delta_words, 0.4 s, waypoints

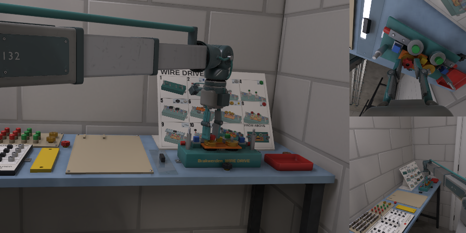R 125 244 1045, 0 100 0, 76 0 65, 30. Base. Camera 331, 1 19 98, 100 -6 0

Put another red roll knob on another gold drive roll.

R left 10 up 30 ccw 6 open 5 B499500500
